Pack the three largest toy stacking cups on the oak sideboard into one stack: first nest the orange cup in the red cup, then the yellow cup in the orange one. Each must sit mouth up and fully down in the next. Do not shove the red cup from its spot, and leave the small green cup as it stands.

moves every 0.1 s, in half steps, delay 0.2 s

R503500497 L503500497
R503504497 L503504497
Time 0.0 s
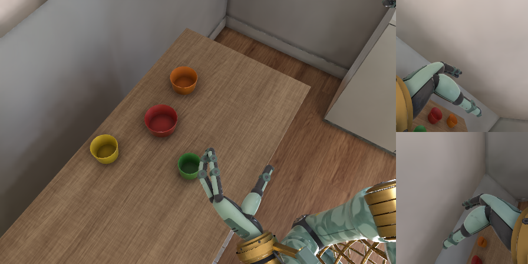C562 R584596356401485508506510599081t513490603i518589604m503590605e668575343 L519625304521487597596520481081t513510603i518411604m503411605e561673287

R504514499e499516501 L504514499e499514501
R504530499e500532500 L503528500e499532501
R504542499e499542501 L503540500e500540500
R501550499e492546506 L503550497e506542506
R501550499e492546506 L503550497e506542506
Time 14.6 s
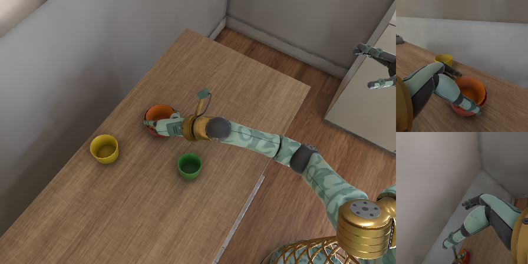C562 R584626356401486508506511599081t513490603i518589604m503590605e668605343 L481697368472567569593500537055t513508604i513419606m506462553e567679330

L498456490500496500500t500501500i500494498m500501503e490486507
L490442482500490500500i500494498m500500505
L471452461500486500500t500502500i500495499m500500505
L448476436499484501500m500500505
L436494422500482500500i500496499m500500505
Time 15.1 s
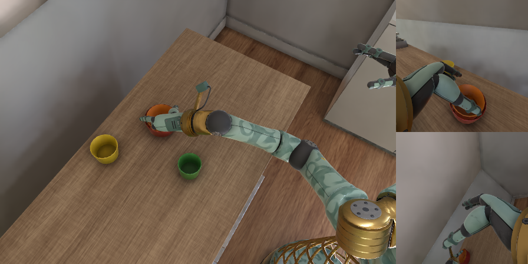C562 R584626356401486508506511599081t513490603i518589604m503590605e668605343 L478687366469567567591500542057t513509604i513416605m506463556e564675332

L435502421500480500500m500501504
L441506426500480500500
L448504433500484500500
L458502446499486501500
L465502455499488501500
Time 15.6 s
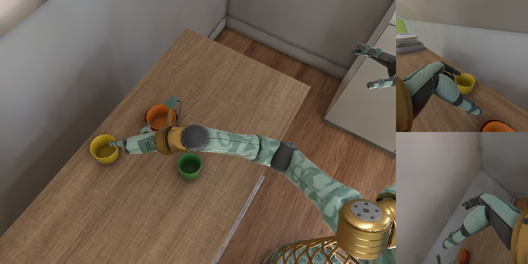C562 R584626356401486508506510599081t513490603i518589604m503590605e668605343 L460687346458567561582500557060t513510603i513412604m506464562e550674327

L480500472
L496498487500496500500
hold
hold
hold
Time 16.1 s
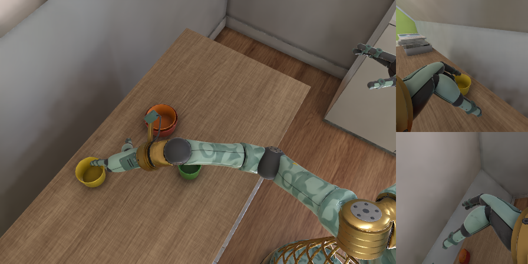C562 R584626356401486508506511599081t513490603i518589604m503590605e669605343 L453687338454568557578500563060t513510603i513412604m506464562e546673325

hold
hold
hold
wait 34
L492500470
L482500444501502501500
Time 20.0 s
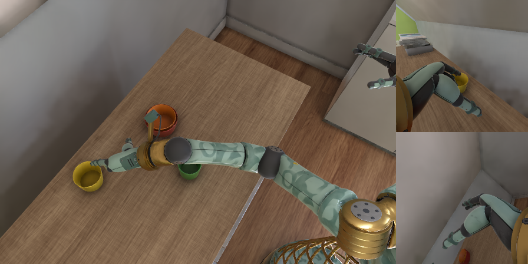C562 R584626356401486508506511599081t513490603i518589604m503590605e669605343 L453687338454568557578500563060t513510603i513412604m506464562e546673325

L476498433
L476498433
L481498442
L488498455
L495498473
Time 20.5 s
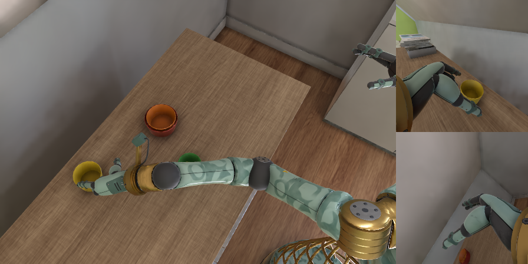C562 R584626356401486508506510599081t513490603i518589604m503590605e669605343 L447687322454567558579500562060t513510603i513412604m506464562e538674318

hold
hold
hold
hold
hold
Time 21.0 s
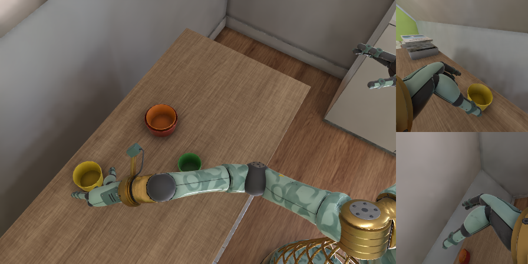C562 R584626356401486508506511599081t513490603i518589604m503590605e669605343 L446687319454567558579500562060t513510603i513412604m506464562e537674316

hold
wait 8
L490518513
L478536529
L475540532
L479536527
